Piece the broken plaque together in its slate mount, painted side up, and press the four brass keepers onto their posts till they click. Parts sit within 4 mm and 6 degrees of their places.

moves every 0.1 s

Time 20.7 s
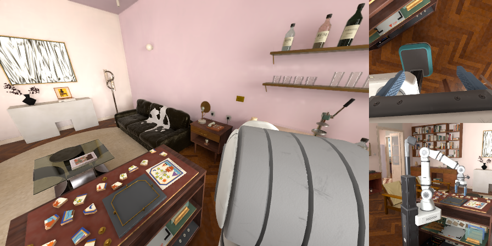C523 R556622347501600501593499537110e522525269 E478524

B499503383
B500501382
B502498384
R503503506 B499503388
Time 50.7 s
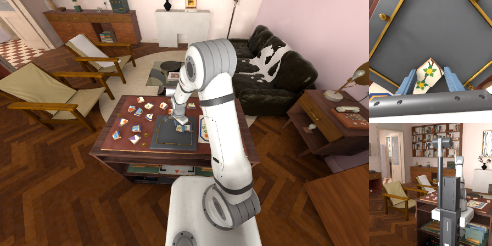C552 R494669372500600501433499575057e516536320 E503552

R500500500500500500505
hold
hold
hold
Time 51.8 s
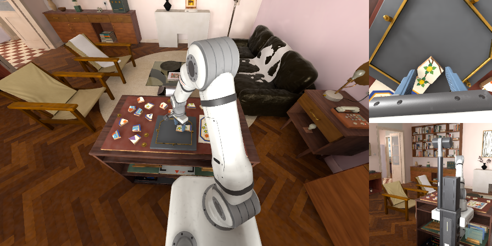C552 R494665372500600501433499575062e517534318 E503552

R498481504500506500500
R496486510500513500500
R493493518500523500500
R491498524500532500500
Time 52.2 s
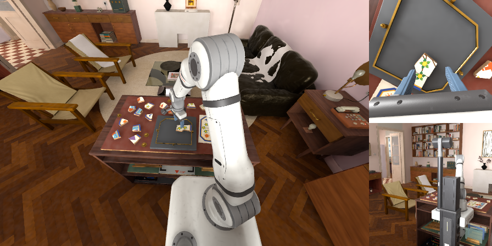C552 R492659376500600501448499586062e517533317 E503552

R489500528500537500500
R488501530500539500500
R487500530500539500500
R487500530500540500500
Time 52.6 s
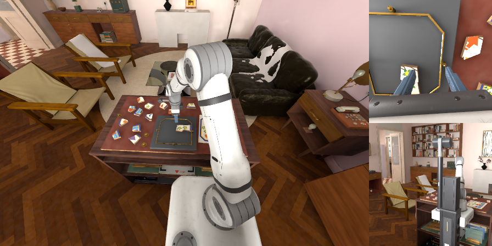C552 R487659388500600501501499600062e514539323 E503552

R487502531501540500500
R488504531501540500500
R488506531500540500500
R488508530500539500500
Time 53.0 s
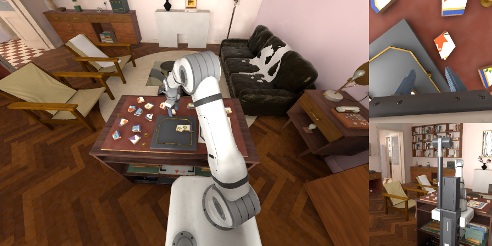C552 R482660401500600501556499583062e511548331 E503552

R488510529500538501500
R489510526501536501500
R492507520501528500500
R494505513500519500500
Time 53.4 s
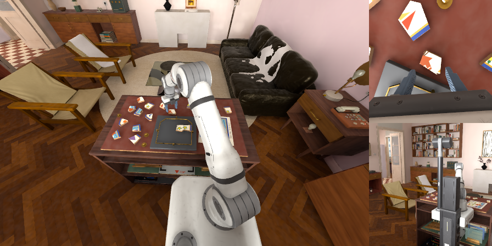C552 R478664412500600501589500546062e508557338 E503552

R497502506500510500500
hold
R500499500
hold
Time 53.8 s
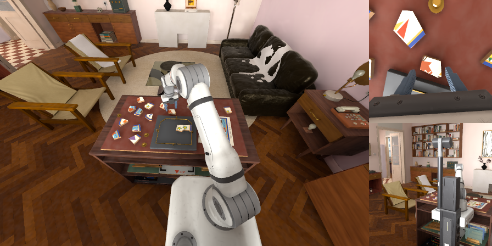C552 R477665414500600501592500538062e508559339 E503552

R500501500
R500504500
R500507500
R500510500
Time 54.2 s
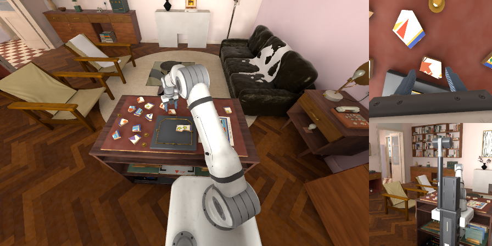C552 R477666414500600501592500538062e508560340 E503552

R500513500
R500513500
R500511499
R500507499
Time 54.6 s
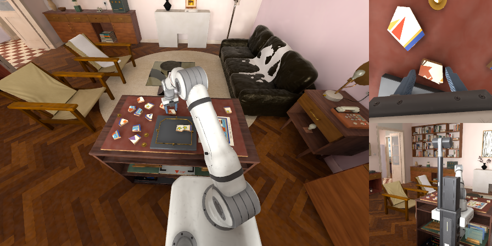C552 R477671414500600501592500538062e507563341 E503552

R500504500
hold
hold
R500500500500500501487
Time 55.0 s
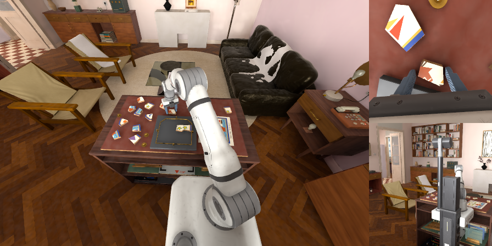C552 R477673414500600501592500538062e507563342 E503552

hold
hold
hold
R500499499
hold
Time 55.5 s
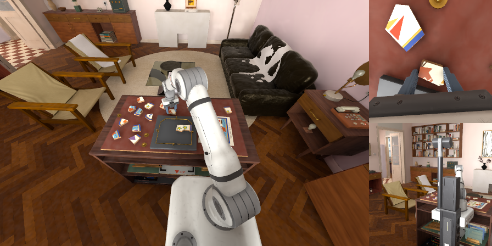C552 R477673414499600501592501538052e507563342 E503552

R500499500500500500496
hold
R500500500
R500499500
R500496500
R500491500
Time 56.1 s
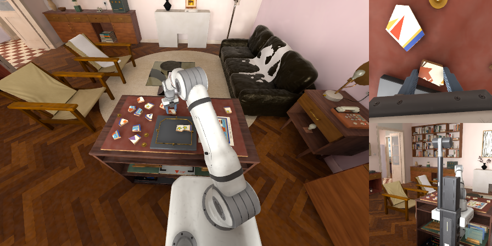C552 R477672414499600501592501538052e507563342 E503552

R500484500
R500479498
R502477493500501500500
R504478485
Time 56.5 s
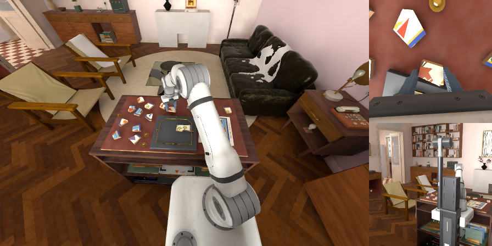C552 R477664413499600501593501538052e508558339 E503552

R507482474500502500500
R510487464500504499500
R512493457500505499500
R513498454499504500500
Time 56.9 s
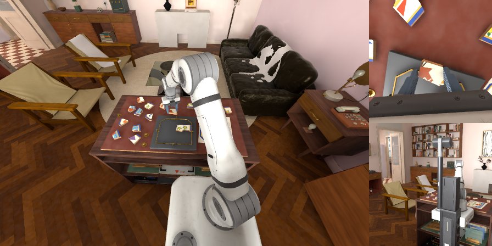C552 R481659399500600502594500533052e511546329 E503552

R513501453499504500500
R513502453500505500500
R513503453500505500500
R514504454499504500500
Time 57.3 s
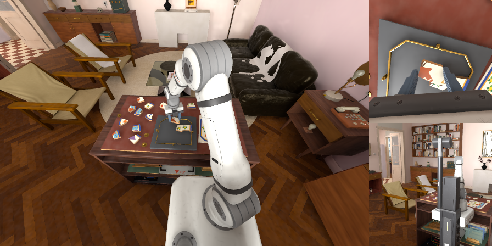C552 R486660380499600502596500527052e514536319 E503552

R513505457499504500500
R511505460500504500500
R508504469500503500500
R506503479499502500500
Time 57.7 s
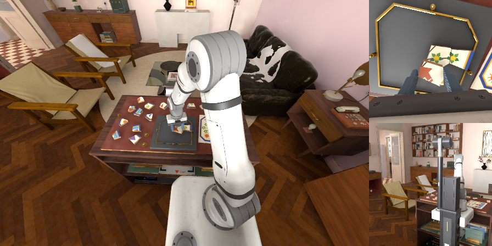C552 R491662364499600502598501522052e516530311 E503552

R503502491
R501500497
hold
hold
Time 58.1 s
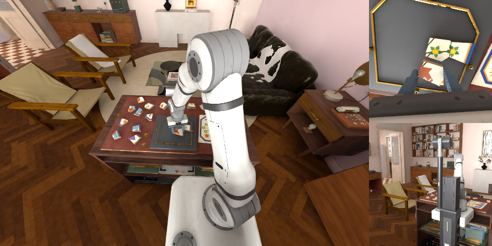C552 R492663361499600501598501521052e517530310 E503552

R500502501
R500505501
R500507500501500500500
R500507500
